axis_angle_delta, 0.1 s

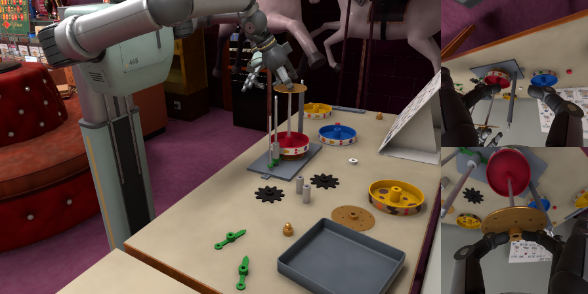R 537 232 1055, 39 30 -87, -52 85 6, 17, tips 0 -17 129, 23 102 130, 0 18 130, -23 79 145. L 362 413 981, 42 -28 -86, 44 90 -7, 41, tips 0 30 129, 23 -103 129, 0 -29 130, -23 -103 129. Base. Camera 1003 -802 1385, -54 73 -43, 82 57 -6

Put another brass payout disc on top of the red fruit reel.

right position: 0.0 0.0 -0.4; gripper: 0.3; thumb: 0.0 1.8 -1.4; index: 0.0 0.0 0.0; middle: 0.0 -2.5 -1.5; ring: 0.0 0.0 0.0
left position: 0.0 0.0 0.0; gripper: 4.1; thumb: 0.0 0.0 0.0; index: 0.0 0.0 0.0; middle: 0.0 0.0 0.0; ring: 0.0 0.0 0.0
base: 0.0 0.0 0.0
